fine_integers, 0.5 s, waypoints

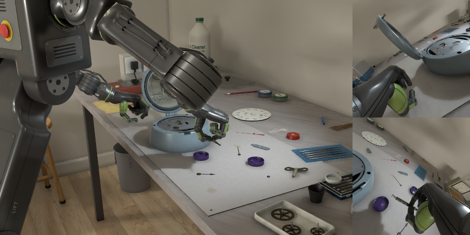R 328 -346 76, 4 1 -100, 84 -55 3, 0, tips 18 36 106, 19 53 108, 7 45 62, -10 43 56, -22 42 51. L 449 52 26, 16 -33 -93, -83 46 -31, 3, tips 17 -34 107, 18 -60 107, 6 -43 74, -10 -40 66, -21 -39 59. Base. Camera -620 -997 554, 73 60 -33, 62 -78 -4
32787,-34631,7620,27513,14902,689,0,1780,3613,10559,1895,5275,10781,662,4516,6249,-1002,4252,5592,-2184,4228,5110,44907,5213,2625,15065,-26668,5789,264,1744,-3388,10662,1830,-5967,10737,610,-4337,7415,-1002,-4020,6618,-2142,-3927,5941,0,0,0

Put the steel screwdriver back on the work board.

27407,-45875,4161,29987,8401,112,0,1863,4047,10351,2016,4829,10539,662,4518,6242,-1048,4204,5644,-2119,4148,5178,44925,5188,2619,15068,-26673,5786,289,1731,-3370,10672,1816,-5985,10745,597,-4328,7343,-1005,-4022,6624,-2110,-3931,5949,4,7,-1
